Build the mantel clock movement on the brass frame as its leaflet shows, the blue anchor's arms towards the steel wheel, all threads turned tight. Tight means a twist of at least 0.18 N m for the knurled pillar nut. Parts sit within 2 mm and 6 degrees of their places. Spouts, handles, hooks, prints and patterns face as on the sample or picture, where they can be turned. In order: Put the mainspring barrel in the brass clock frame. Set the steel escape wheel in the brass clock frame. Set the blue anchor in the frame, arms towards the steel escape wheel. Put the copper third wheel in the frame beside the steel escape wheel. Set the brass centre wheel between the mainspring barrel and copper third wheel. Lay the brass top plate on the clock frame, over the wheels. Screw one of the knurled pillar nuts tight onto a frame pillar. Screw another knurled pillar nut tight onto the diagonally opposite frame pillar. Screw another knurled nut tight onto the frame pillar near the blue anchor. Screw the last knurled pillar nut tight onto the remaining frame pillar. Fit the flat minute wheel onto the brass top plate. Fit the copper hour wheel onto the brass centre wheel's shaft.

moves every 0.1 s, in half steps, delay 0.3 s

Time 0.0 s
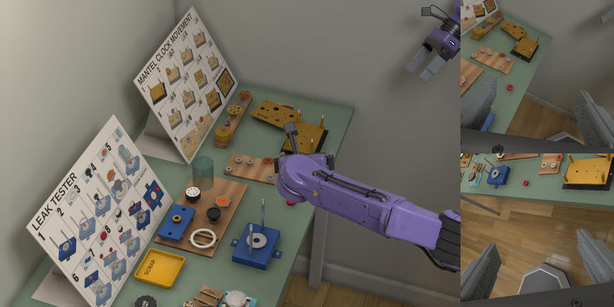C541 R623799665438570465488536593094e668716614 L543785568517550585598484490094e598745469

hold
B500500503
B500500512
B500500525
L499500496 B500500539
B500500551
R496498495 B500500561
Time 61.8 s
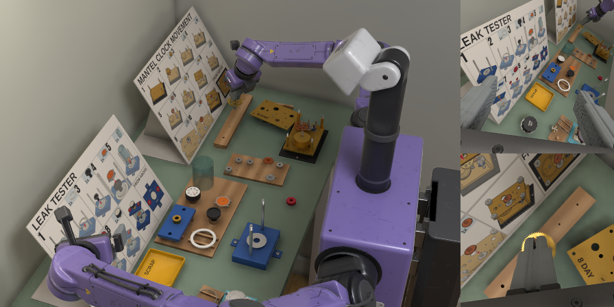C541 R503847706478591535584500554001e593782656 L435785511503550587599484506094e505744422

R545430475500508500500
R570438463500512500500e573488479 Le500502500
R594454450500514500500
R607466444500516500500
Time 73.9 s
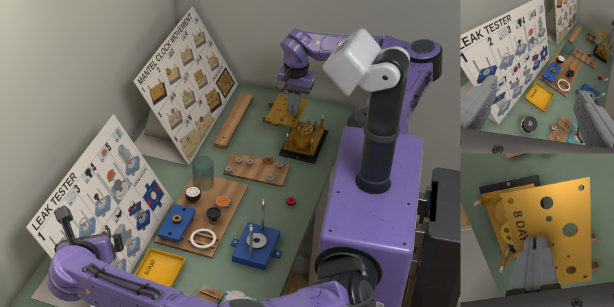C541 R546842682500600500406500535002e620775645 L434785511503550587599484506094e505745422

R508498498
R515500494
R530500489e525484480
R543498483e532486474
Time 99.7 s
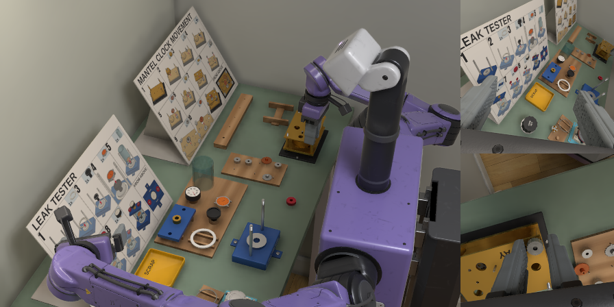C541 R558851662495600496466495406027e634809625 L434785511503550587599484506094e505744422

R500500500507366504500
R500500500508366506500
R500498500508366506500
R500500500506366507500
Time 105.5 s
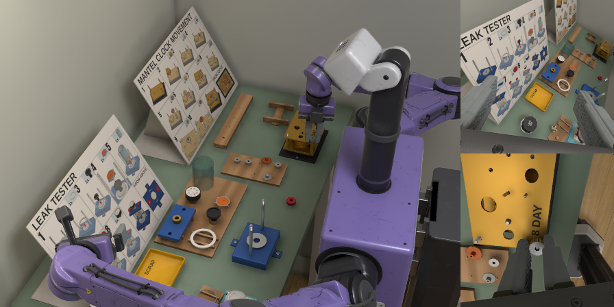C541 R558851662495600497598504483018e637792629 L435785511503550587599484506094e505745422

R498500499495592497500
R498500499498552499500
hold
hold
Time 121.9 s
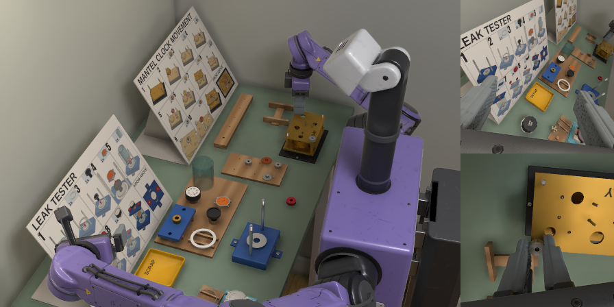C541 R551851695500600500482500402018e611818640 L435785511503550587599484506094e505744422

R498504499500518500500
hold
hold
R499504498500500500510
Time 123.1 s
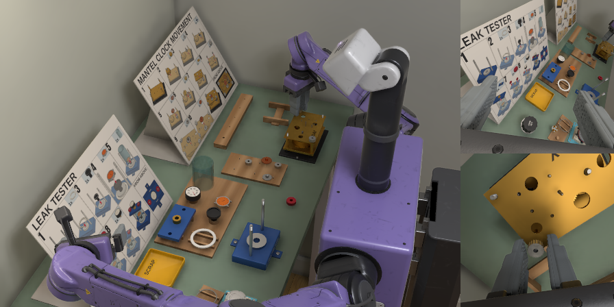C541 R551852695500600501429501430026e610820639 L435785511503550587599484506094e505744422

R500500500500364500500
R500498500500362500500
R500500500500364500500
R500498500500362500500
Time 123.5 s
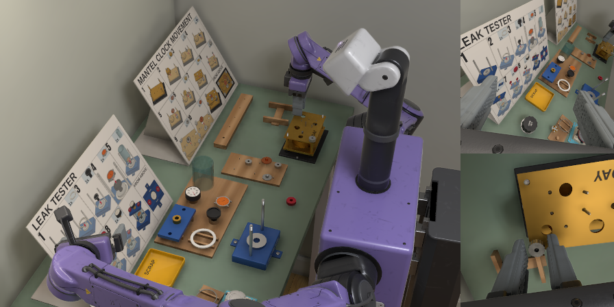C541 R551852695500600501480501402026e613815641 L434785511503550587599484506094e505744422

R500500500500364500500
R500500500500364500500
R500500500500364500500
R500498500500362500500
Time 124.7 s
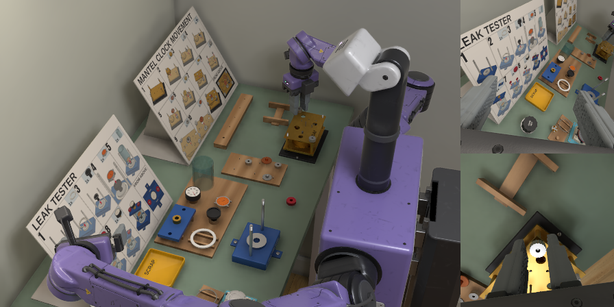C541 R551852695500600500580499560026e618797645 L435785511503550587599484506094e505744422

R500500500500364500500
R500500500500364500500
R502500499500364500500
R502500499500362500500
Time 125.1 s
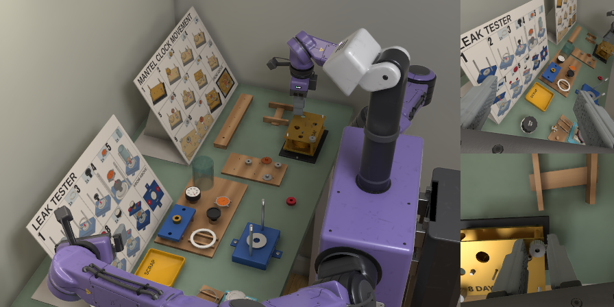C541 R551852695500600501501499600026e619792645 L435785511503550587599484506094e505744422

R502500499500362500500
R500500500500362500500
R500498500500364500500
R500498500500370500500
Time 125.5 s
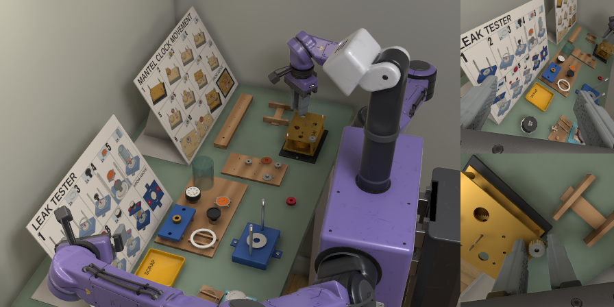C541 R551852695500600500436499577026e619790646 L435785511503550587599484506094e505744422

R500500500500408500500
R500500500500450500500
R500500500
hold
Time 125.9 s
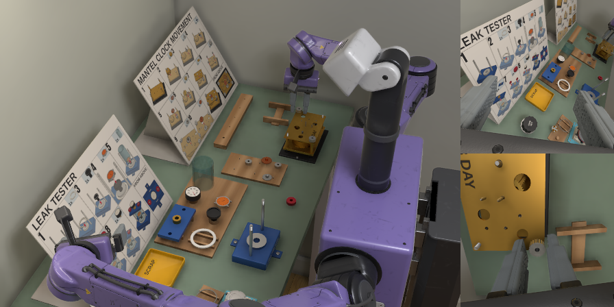C541 R551851695499600500400499499026e619786646 L435785511503550587599484506094e505744422

hold
R500500500500500500474
hold
hold
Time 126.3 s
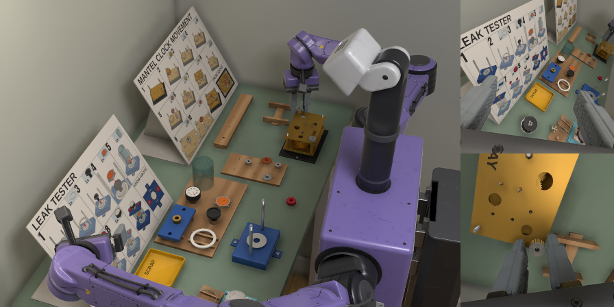C541 R551852695500600500401500486026e619786646 L435785511503550587599484506094e505744422

hold
R500500500500508500500
R500500500500546500500
R500500500500588500500
R500500500500622500500
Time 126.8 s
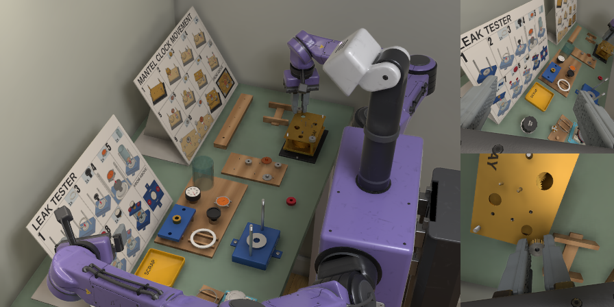C541 R551852695500600500401500486018e619786646 L435785511503550587599484506094e505744422

R500500500500634500500
R500500500500636500500
R500500500500638500500
R498500501500638500500
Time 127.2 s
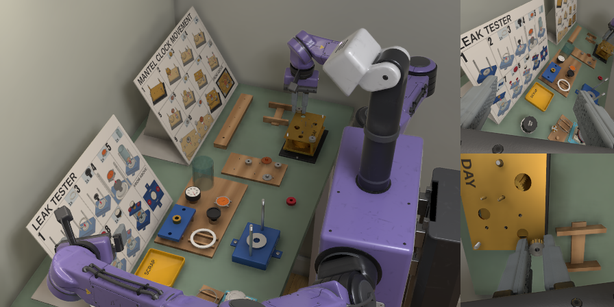C541 R551852695500600500403500526018e619788646 L435785511503550587599484506094e505744422

R498500501500638500500
R498500501500636500500
R498500501500636500500
R498500501501638502500
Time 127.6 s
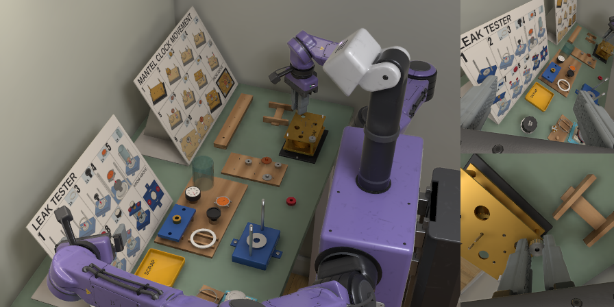C541 R551852695500600501452499588018e619791646 L435785511503550587599484506094e505744422

R498500501501638502500
R498500501501638502500
R498502501501636502500
R498502501501636502500
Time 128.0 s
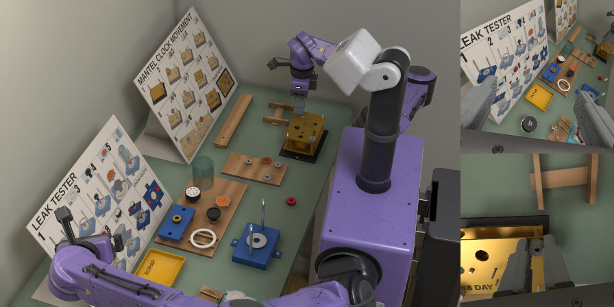C541 R551852695500600501540499592018e619795645 L435785511503550587599484506094e505744422

R498502501501638502500
R498502501501638502500
R498502501501638502500
R498502501501636502500
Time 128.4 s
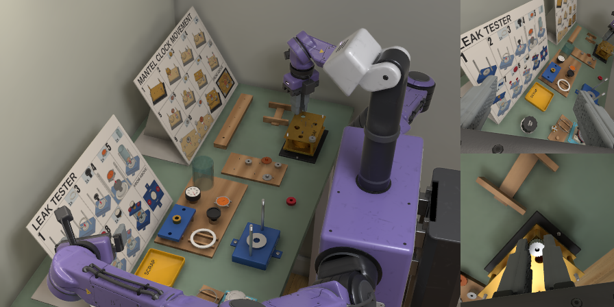C541 R551852695500600501590499545018e618798644 L435785511503550587599484506094e505744422

R498502501501636502500
R498502501501636502500
R498502501501638502500
R498502501501638502500
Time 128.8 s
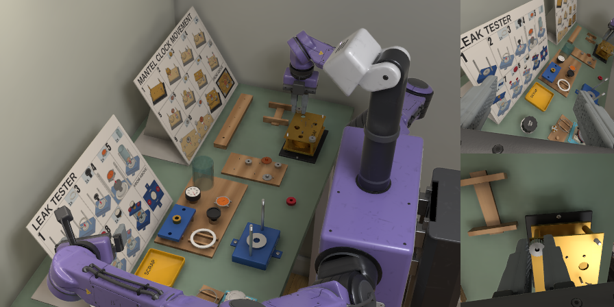C541 R551852695501600501590500457018e617804643 L435785511503550587599484506094e505744422

R498502501501638502500
R498502501501638502500
R498502501501638502500
R498502501501638502500
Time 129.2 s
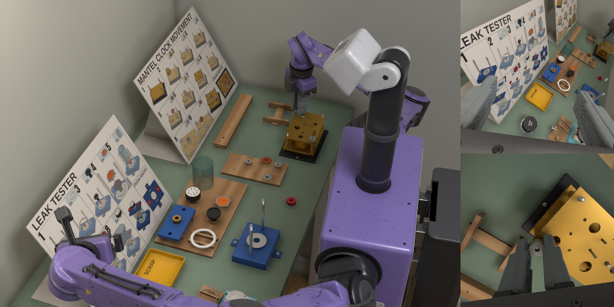C541 R551852695501600500541500409018e615808643 L435785511503550587599484506094e505744422

R498502501501630502500
R498502499501592502500
hold
hold
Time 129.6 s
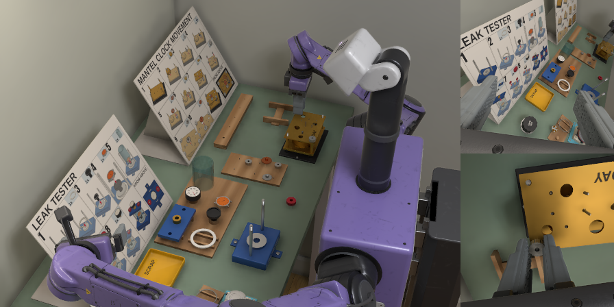C541 R551852695500600500462500408018e613814641 L435785511503550587599484506094e505744422

hold
R499502498500500500500
R499502498500500500510
R499502498500500500508
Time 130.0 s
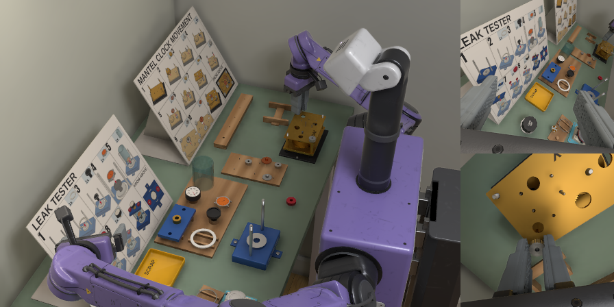C541 R551852695500600500428500430018e611818640 L435785511503550587599484506094e505744422

R500500500502492499500
R500500500502454499500
R500500500500412500500
R500500500500378500500
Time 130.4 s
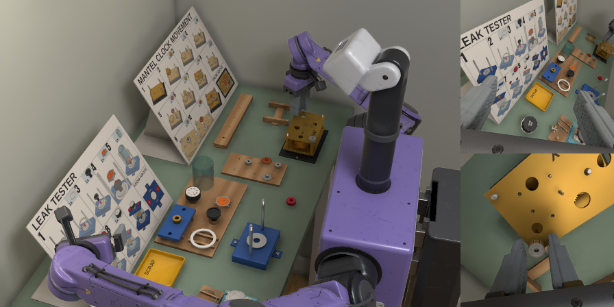C541 R551852695500600500428500431026e611818640 L434785511503550587599484506094e505744422

R501500502500366500500
R501498502500364500500
R500500500500364500500
R500500500500364500500
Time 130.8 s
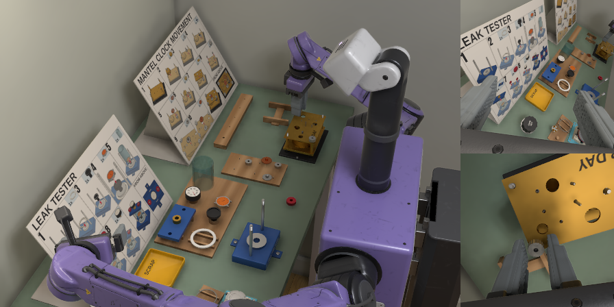C541 R551852695500600500461500408026e613815641 L435785511503550587599484506094e505744422

R500500500500362500500
R502498499500362500500
R502498499500362500500e510474505
R500498500500364500500
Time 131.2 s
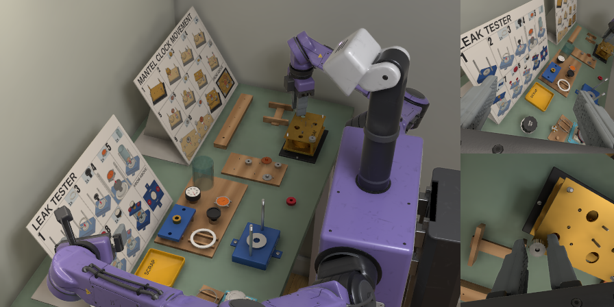C541 R551852695500600500548500412026e616807643 L435785511503550587599484506094e505744422

R500500500500364500500
R500500500500364500500
R500500500500362500500
R500500500501362502500
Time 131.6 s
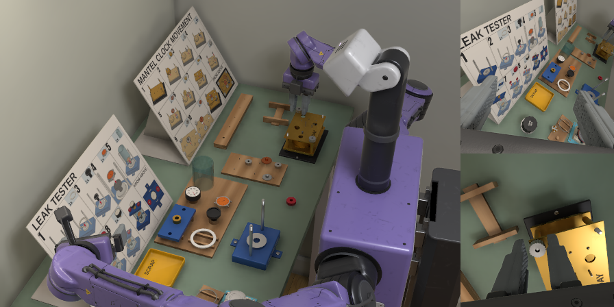C541 R551852695500600500597500474026e617802644 L435785511503550587599484506094e505745422

R500498500501362502500
R500500500500364500500
R500500500500364500500
R500500500500364500500
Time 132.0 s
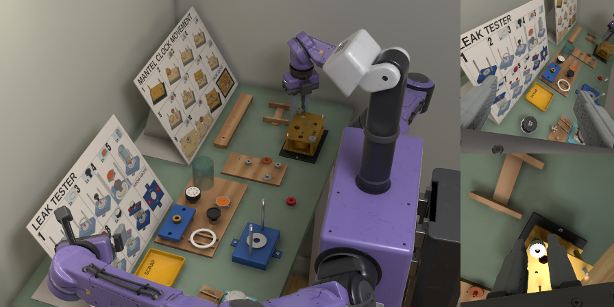C541 R551852695500600500585500552026e618797645 L435785511503550587599484506094e505745422

R500500500500362500500
R500498500502362499500
R500500500500362500500
R500500500500364500500
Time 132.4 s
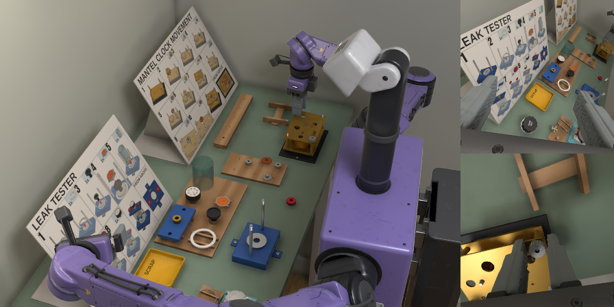C541 R551852695500600500531500595026e619794645 L435785511503550587599484506094e505745422

R502500499500364500500
R502500499500364500500
R502500499500362500500
R500500500500362500500
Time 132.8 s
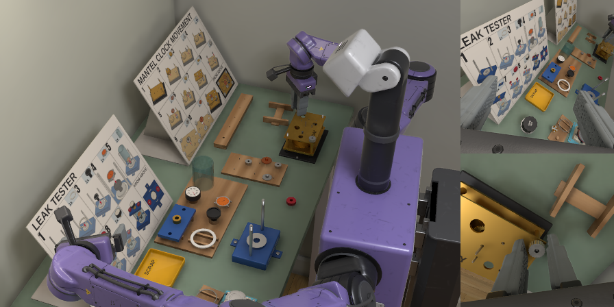C541 R551852695500600501453499588026e619790646 L435785511503550587599484506094e505745422

R500500500500370500500
R498498501500408500500
hold
R500500500500484500500
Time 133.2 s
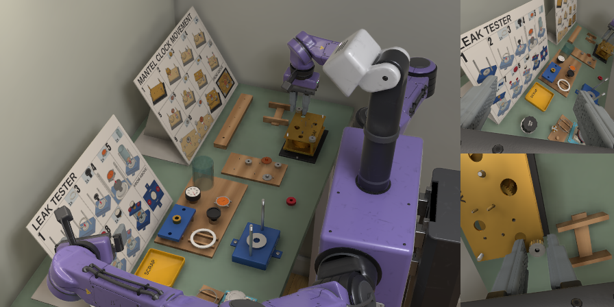C541 R551852695500600500404500527026e619788646 L435785511503550587599484506094e505745422

hold
hold
R499500498500500500474
hold
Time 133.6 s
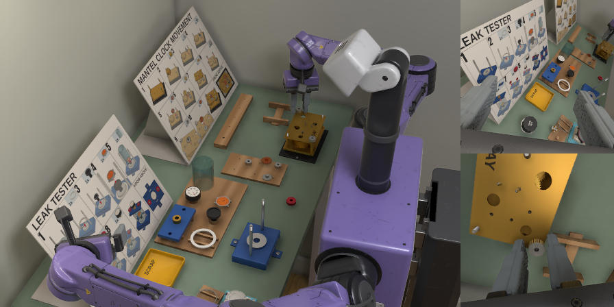C541 R551852696500600500401500487026e619786646 L435785511503550587599484506094e505745422

hold
hold
R500498500500508500500
R500498500500544500500
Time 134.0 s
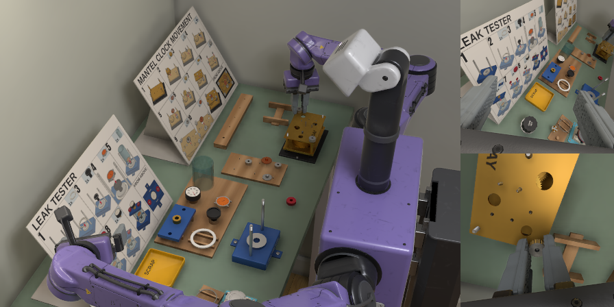C541 R551852695500600500401500486018e619786646 L435785511503550587599484506094e505745422

R500498500500584500500
R499498498500616500500
R499498498500628500500
R499498498500632500500
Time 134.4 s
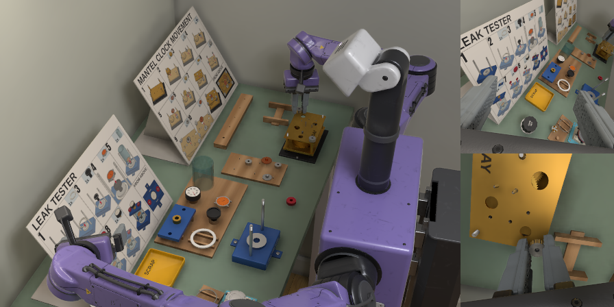C541 R551852695500600500400500499018e619787646 L435785511503550587599484506094e505745422

R499498498500632500500
R498498499500632500500
R498498499500632500500
R498498499500632500500
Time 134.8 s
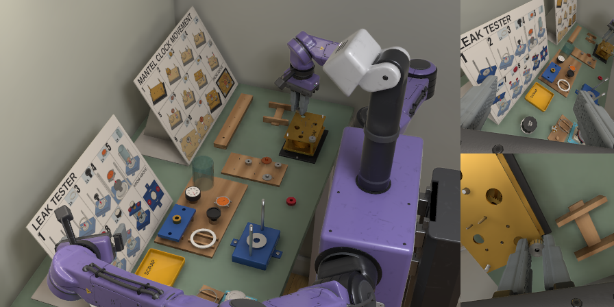C541 R551852695500600501426499567018e619789646 L435785511503550587599484506094e505745422

R498498501500632500500
R498498501501632502500
R498498501501632502500
R498498501501632502500
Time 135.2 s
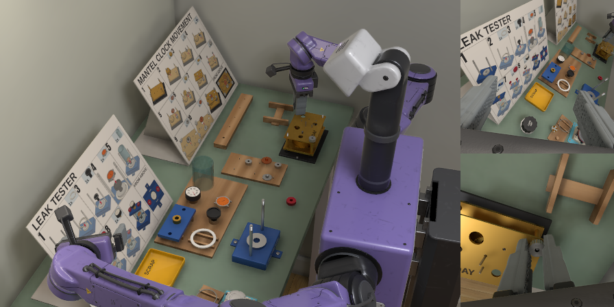C541 R551852695500600501494499600018e619792645 L435785511503550587599484506094e505745422

R498498501501632502500
R498498501501632502500
R498498501501632502500
R498498501501632502500
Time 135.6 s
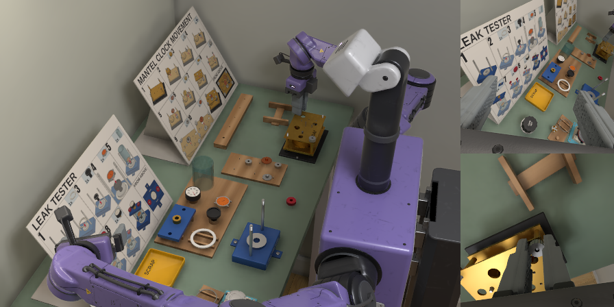C541 R551852695500600501565499576018e619796645 L435785511503550587599484506094e505745422

R498498501501632502500
R498498501501632502500
R498498501501632502500
R498498501501632502500
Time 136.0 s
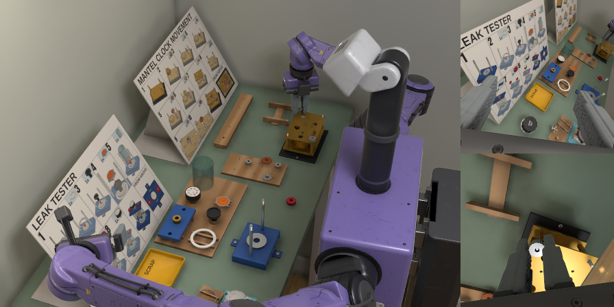C541 R551852695501600500600499499018e618801644 L435785511503550587599484506094e505745422

R498498501501632502500
R498498501501632502500
R498498501501632502500
R500498500501632502500
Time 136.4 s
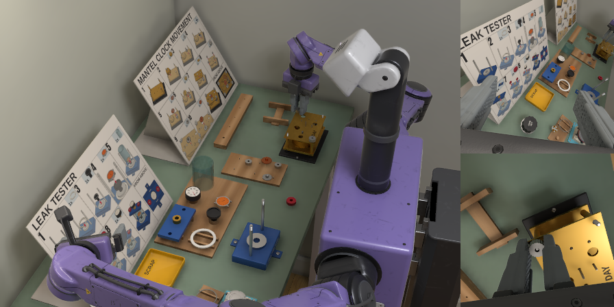C541 R551852695500600500577500436018e617805643 L435785511503550587599484506094e505745422

R500498500501634502500
R500498500500634500500
R500498500500628500500
R498498499500592500500
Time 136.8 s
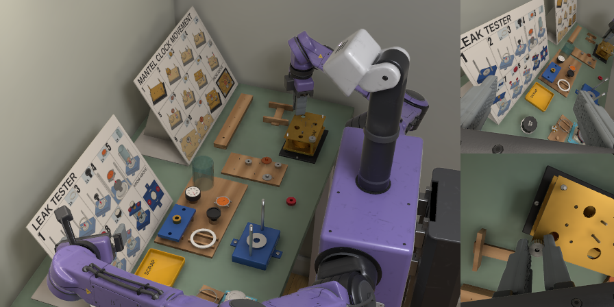C541 R551852695500600500511500401018e615810642 L435785511503550587599484506094e505745422

hold
R499498498
hold
hold
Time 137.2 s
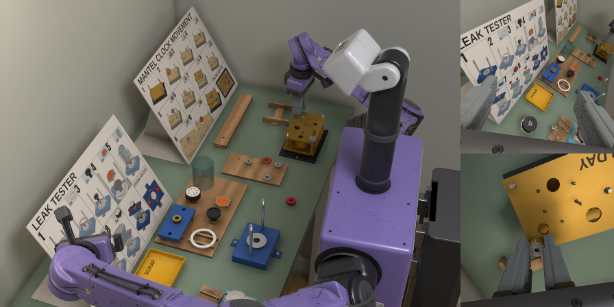C541 R551852696500600501448501414019e612816640 L435785511503550587599484506094e505745422

R499498498500546500500
R499498498500588500500
R499498498498624501500
R499500498498626501500
